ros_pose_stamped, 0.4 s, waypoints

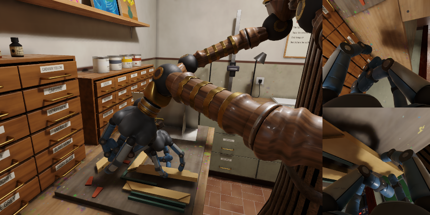R 499 180 928, -36 -1 -93, -93 -1 36, 6, tips 0 34 122, 28 0 178, 0 60 179, -27 0 180. L 598 446 1107, 51 20 -83, -78 -30 -55, 0, tips 0 -33 118, 27 0 179, 0 4 158, -27 0 179. Base. Camera 331 886 1423, 26 -92 -29, -96 -28 2
right_pose: {position: {x: 0.4995, y: 0.1796, z: 0.9283}, orientation: {x: 0.698, y: -0.692, z: -0.127, w: 0.133}}
right_gripper: {position: 0.0057}
right_thumb: {thumb_x: 0.0000, thumb_y: 0.0344, thumb_z: 0.1216}
right_index: {index_x: 0.0280, index_y: -0.0001, index_z: 0.1785}
right_middle: {middle_x: 0.0000, middle_y: 0.0597, middle_z: 0.1788}
right_ring: {ring_x: -0.0275, ring_y: -0.0001, ring_z: 0.1795}
left_pose: {position: {x: 0.5979, y: 0.4465, z: 1.1066}, orientation: {x: -0.791, y: 0.539, z: -0.163, w: 0.238}}
left_gripper: {position: 0.0000}
left_thumb: {thumb_x: 0.0000, thumb_y: -0.0328, thumb_z: 0.1178}
left_index: {index_x: 0.0273, index_y: 0.0004, index_z: 0.1789}
left_middle: {middle_x: 0.0000, middle_y: 0.0040, middle_z: 0.1582}
left_ring: {ring_x: -0.0269, ring_y: 0.0004, ring_z: 0.1789}
base: {forward: 0.0000, left: 0.0000, turn_left: 0.000}

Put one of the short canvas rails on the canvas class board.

right_pose: {position: {x: 0.4995, y: 0.1789, z: 0.9047}, orientation: {x: 0.697, y: -0.693, z: -0.126, w: 0.130}}
right_gripper: {position: 0.0063}
right_thumb: {thumb_x: 0.0000, thumb_y: 0.0342, thumb_z: 0.1212}
right_index: {index_x: 0.0211, index_y: 0.0000, index_z: 0.1759}
right_middle: {middle_x: 0.0000, middle_y: 0.0597, middle_z: 0.1790}
right_ring: {ring_x: -0.0209, ring_y: 0.0000, ring_z: 0.1770}
left_pose: {position: {x: 0.5979, y: 0.4469, z: 1.1065}, orientation: {x: -0.791, y: 0.539, z: -0.163, w: 0.238}}
left_thumb: {thumb_x: 0.0000, thumb_y: -0.0338, thumb_z: 0.1212}
left_index: {index_x: 0.0274, index_y: 0.0004, index_z: 0.1789}
left_middle: {middle_x: 0.0000, middle_y: 0.0137, middle_z: 0.1514}
left_ring: {ring_x: -0.0268, ring_y: 0.0009, ring_z: 0.1795}
base: {forward: 0.0002, left: 0.0001, turn_left: 0.000}
